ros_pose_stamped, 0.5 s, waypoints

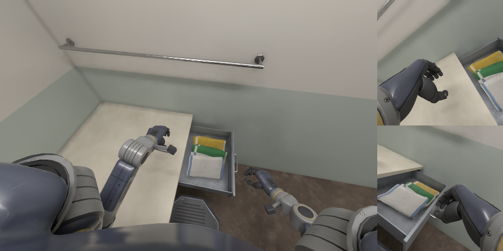R 302 -256 857, 23 41 -88, 94 15 31, 9, tips 15 35 124, 21 59 126, 4 59 126, -13 60 122, -28 62 109. L 378 163 992, 18 -8 -98, -98 -3 -17, 43, tips 14 -18 124, 21 -76 125, 4 -77 125, -13 -76 122, -28 -79 109. Base. Head 9 54. Camera 103 10 1526, 58 9 -81, 15 -99 0
right_pose: {position: {x: 0.3017, y: -0.2564, z: 0.8565}, orientation: {x: -0.608, y: -0.756, z: -0.238, w: 0.041}}
right_gripper: {position: 0.0094}
right_thumb: {thumb_x: 0.0146, thumb_y: 0.0347, thumb_z: 0.1242}
right_index: {index_x: 0.0209, index_y: 0.0590, index_z: 0.1256}
right_middle: {middle_x: 0.0041, middle_y: 0.0593, middle_z: 0.1255}
right_ring: {ring_x: -0.0126, ring_y: 0.0600, ring_z: 0.1215}
right_little: {little_x: -0.0280, little_y: 0.0624, little_z: 0.1093}
left_pose: {position: {x: 0.3783, y: 0.1630, z: 0.9917}, orientation: {x: -0.713, y: 0.694, z: -0.093, w: 0.032}}
left_gripper: {position: 0.0433}
left_thumb: {thumb_x: 0.0145, thumb_y: -0.0178, thumb_z: 0.1241}
left_index: {index_x: 0.0212, index_y: -0.0757, index_z: 0.1253}
left_middle: {middle_x: 0.0036, middle_y: -0.0765, middle_z: 0.1255}
left_ring: {ring_x: -0.0127, ring_y: -0.0765, ring_z: 0.1217}
left_little: {little_x: -0.0279, little_y: -0.0788, little_z: 0.1094}
base: {forward: 0.0000, left: 0.0000, turn_left: 0.000}
head: {pan: 0.149, tilt: 0.949}

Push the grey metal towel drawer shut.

right_pose: {position: {x: 0.3022, y: -0.2607, z: 0.8393}, orientation: {x: -0.595, y: -0.761, z: -0.252, w: 0.051}}
right_gripper: {position: 0.0076}
right_thumb: {thumb_x: 0.0146, thumb_y: 0.0357, thumb_z: 0.1242}
right_index: {index_x: 0.0210, index_y: 0.0584, index_z: 0.1256}
right_middle: {middle_x: 0.0041, middle_y: 0.0597, middle_z: 0.1259}
right_ring: {ring_x: -0.0126, ring_y: 0.0590, ring_z: 0.1215}
right_little: {little_x: -0.0280, little_y: 0.0623, little_z: 0.1093}
left_pose: {position: {x: 0.3780, y: 0.1636, z: 0.9926}, orientation: {x: -0.711, y: 0.696, z: -0.091, w: 0.030}}
left_gripper: {position: 0.0429}
left_thumb: {thumb_x: 0.0147, thumb_y: -0.0183, thumb_z: 0.1242}
left_index: {index_x: 0.0212, index_y: -0.0758, index_z: 0.1253}
left_middle: {middle_x: 0.0036, middle_y: -0.0757, middle_z: 0.1254}
left_ring: {ring_x: -0.0126, ring_y: -0.0752, ring_z: 0.1217}
left_little: {little_x: -0.0278, little_y: -0.0790, little_z: 0.1094}
